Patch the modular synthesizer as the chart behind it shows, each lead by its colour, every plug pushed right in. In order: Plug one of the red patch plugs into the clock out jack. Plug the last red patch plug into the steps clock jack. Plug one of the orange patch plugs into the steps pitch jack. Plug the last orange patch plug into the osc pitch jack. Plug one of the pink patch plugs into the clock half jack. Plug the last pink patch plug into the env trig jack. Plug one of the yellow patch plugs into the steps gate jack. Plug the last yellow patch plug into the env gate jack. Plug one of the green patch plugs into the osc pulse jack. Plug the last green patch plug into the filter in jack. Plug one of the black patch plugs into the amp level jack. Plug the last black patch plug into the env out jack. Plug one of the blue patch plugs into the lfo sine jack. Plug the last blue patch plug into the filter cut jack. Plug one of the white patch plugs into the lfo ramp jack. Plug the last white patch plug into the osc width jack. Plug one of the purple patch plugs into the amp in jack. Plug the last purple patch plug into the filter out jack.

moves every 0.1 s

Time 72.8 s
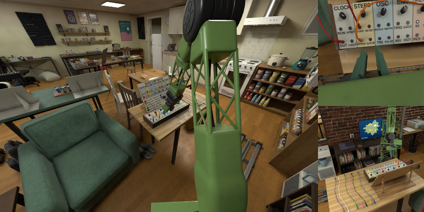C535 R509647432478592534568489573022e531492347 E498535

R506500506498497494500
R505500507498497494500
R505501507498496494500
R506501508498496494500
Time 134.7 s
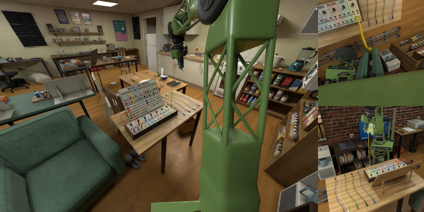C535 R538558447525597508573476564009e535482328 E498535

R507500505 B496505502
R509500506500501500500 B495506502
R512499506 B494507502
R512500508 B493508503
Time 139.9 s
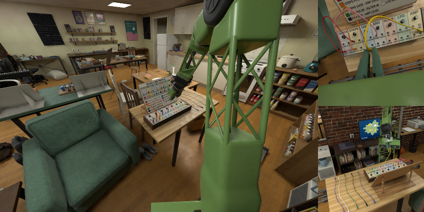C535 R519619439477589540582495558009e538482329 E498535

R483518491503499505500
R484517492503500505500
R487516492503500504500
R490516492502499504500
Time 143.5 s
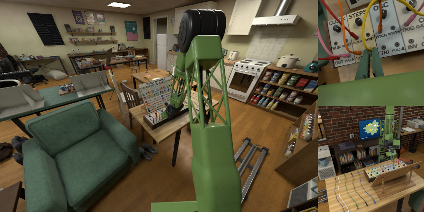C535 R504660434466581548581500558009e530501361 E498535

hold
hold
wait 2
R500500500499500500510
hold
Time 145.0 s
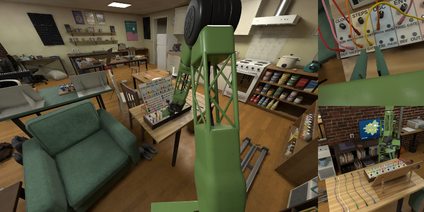C535 R508651429467583545580499560022e533494351 E498535

R513487500497496494500
R511491502497496493500
R508494504497496493500
R506497505498496494500
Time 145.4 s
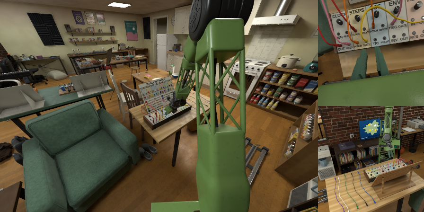C535 R513647429473588539576494564022e535491346 E498535

R506499505498496495500
R506501506497497494500
R505501506497497494500
R504500507498496495500
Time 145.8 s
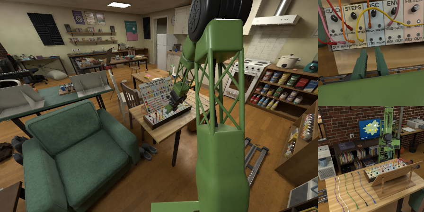C535 R515646432479591535572491569022e534492347 E498535

R505500506498496495500
R505501507498497494500
R506501507497496493500
R507501508497496493500
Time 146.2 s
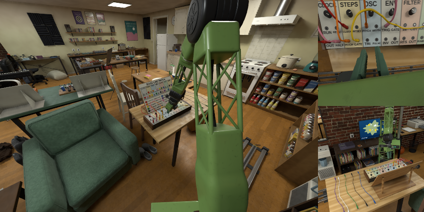C535 R517647435485594530567487573022e534493349 E498535

R508501509497496492500
R508501511496494491500
R510501513496493490500
R511501514496493489500
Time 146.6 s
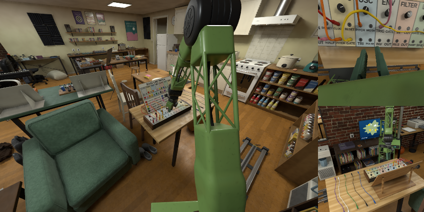C535 R521647439493597525560484579022e532495352 E498535

R513500518494491486500
R517501523492489482500
R520501527492488479500
R522499529491486477500
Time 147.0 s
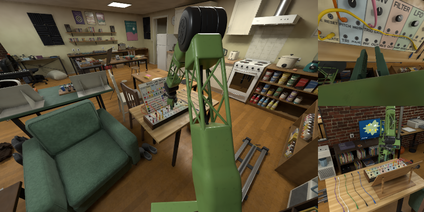C535 R528647449516598514541480589022e529501361 E498535

R523499530490485476500
R522499531490485476500
R521497532491486476500
R522497532491486476500
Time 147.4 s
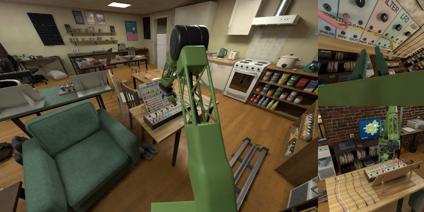C535 R538646462546588507514485598022e523512373 E498535

R521497531491486477500
R518497529491486479500
R514497523493489482500
R510498515495493488500
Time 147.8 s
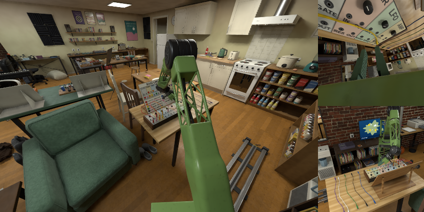C535 R547644474569572508492497600022e519523384 E498535

R505499508497496493500
R502500503
hold
hold
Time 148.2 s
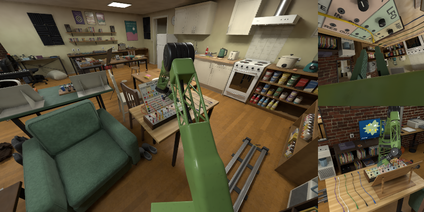C535 R548644477573568508488500599022e518525386 E498535

hold
R507503501500500499500
R517506503500501498500
R531510507501502496500
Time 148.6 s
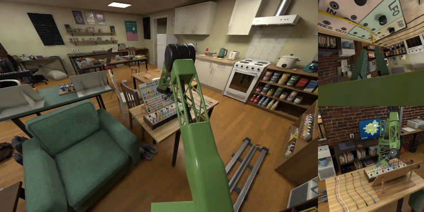C535 R553646477575566508489501599022e519526387 E498535

R541513509501502494500
R545517509501502493500
R541520508501502494500
R529519506500502496500
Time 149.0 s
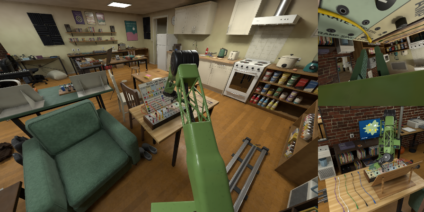C535 R571654481580559506493500600022e527534395 E498535

R516519503500501497500
R506515501
R501509500
R500504500
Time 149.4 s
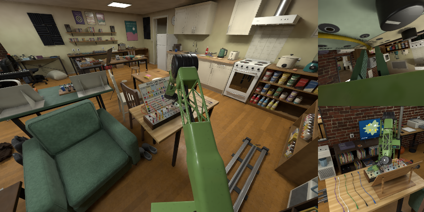C535 R574659481582557505493500600022e529539399 E498535

hold
R500500500
hold
R499500500500500500496
R499501499
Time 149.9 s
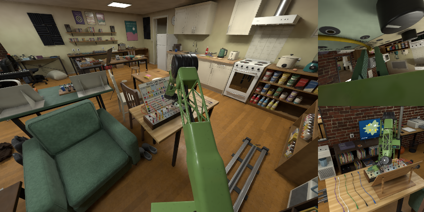C535 R574659481582557505493500600020e529539399 E498535

R499502499500499500481
hold
hold
hold
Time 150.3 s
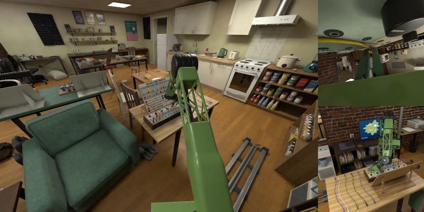C535 R573660481582557506492500600009e529539399 E498535

hold
hold
R499497500
R499492500501500502500
R499486499503503506500
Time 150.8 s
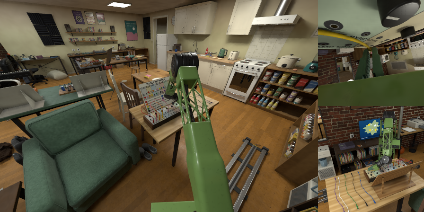C535 R573657481580559506493499600009e529538398 E498535

R498482498504505510500
R494484497507508515500
R488486495509511520500
R482491491510512523500
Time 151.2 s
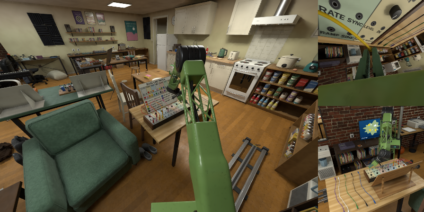C535 R569651479565576504508487599009e533528390 E498535

R477494487510512524500
R473496485511513524500
R471498485511513525500
R470498485511513525500
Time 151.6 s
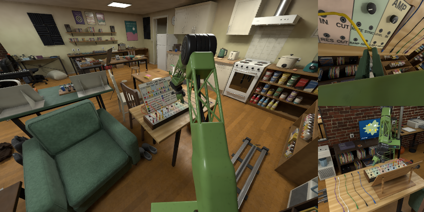C535 R559650474540591508530479593009e537517380 E498535

R470497485511513525500
R470496486510512524500
R472496486509511524500
R475496488509510521500
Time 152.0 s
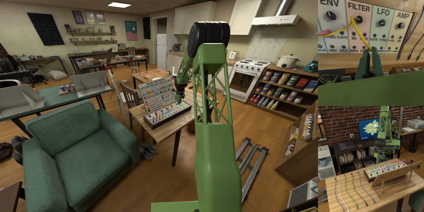C535 R546648468509598519554480582009e541508371 E498535

R479496490508509518500
R481497491507508516500
R484498492506507514500
R485497493505506513500
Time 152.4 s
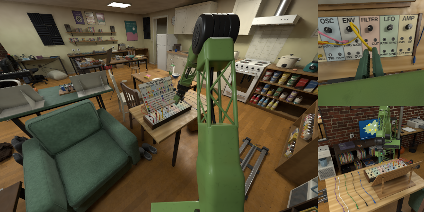C535 R537646464487594531569486571009e544503365 E498535

R486497494505506512500
R487498495504505510500
R488498496504505509500
R489499496504505510500
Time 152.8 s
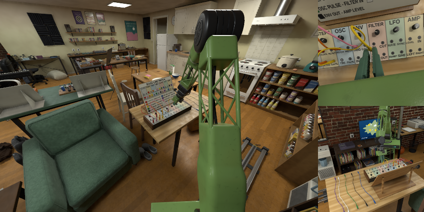C535 R532645462476589539576492564009e545501362 E498535

R489500496504504510500
R488504499504504509500
R487508500504504508500
R489512501503504506500
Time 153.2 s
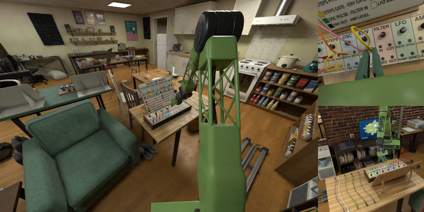C535 R526648461468583545580498559009e545502363 E498535

R493517503502502504500
R496519504501501502500
R498515503
R499507500
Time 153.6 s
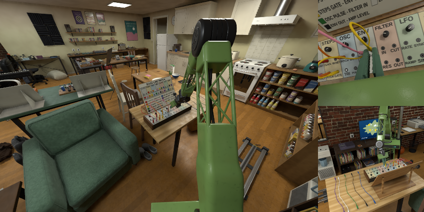C535 R525654462467582547582500558009e545506368 E498535

R500503500
R500501500
hold
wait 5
R500502500
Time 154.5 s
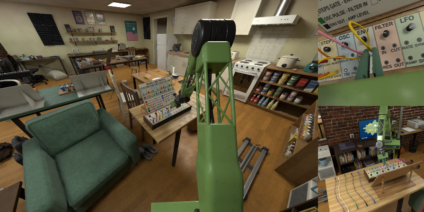C535 R525655462467582547581500558009e544507369 E498535

R500505500
R500506500
R500505500
R500505500
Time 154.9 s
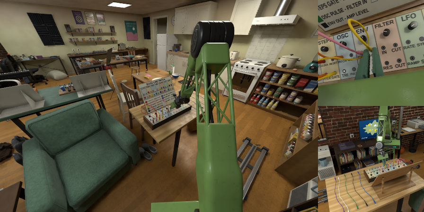C535 R525657462467582547581500558009e545508370 E498535

R500506500
R500506500
R500507500
R500508500
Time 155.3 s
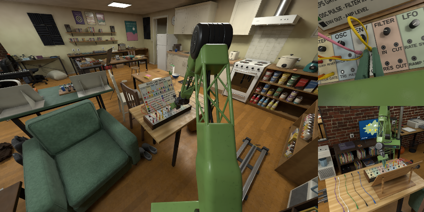C535 R525659462467582547581500558009e545509371 E498535

R500508500
R500509500
R500510500
R500506500
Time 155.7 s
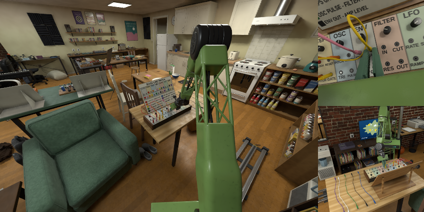C535 R525660463466581548581500558009e545510373 E498535

R500502500
hold
hold
R500502500499500500510
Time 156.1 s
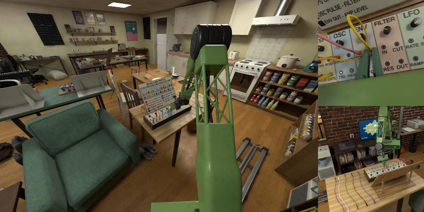C535 R525660462466581547581500558009e545510372 E498535

R500502500499500500509
hold
hold
R500499500
R501496498
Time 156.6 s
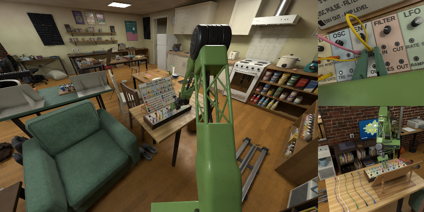C535 R525661462466582547581500558018e545510373 E498535

R504491494500500499500
R509482488
R513475482
R518469476500500499500
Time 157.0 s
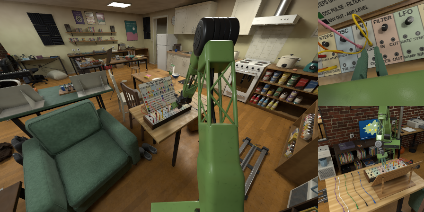C535 R528653458467582547581500558018e547504365 E498535

R520468474499499499500
R518470478497499498500
R516475483495500497500
R512479488494499496500
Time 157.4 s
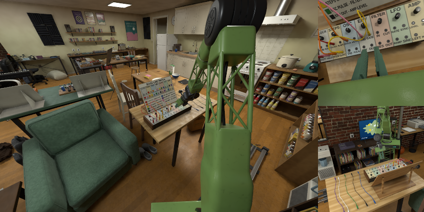C535 R535642449469584544581499559018e550494351 E498535

R511481491494499496500
R508485494494499495500
R507487497493499495500
R506487499492499495500
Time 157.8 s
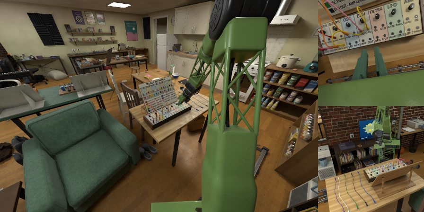C535 R540633445475590535580499560018e550491345 E498535

R507487500491499494500
R507486499491499493500
R506488500492500494500
R504491500494500495500
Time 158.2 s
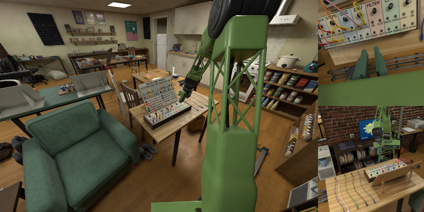C535 R543628445481595524579500561018e548490344 E498535

R502496500
R501499501499500499500
hold
R500500500
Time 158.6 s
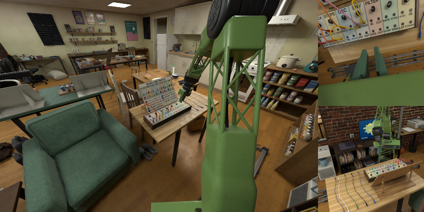C535 R544626445485597520579500561018e548490344 E498535

B501499500
B505494500
B511484501
B519473502
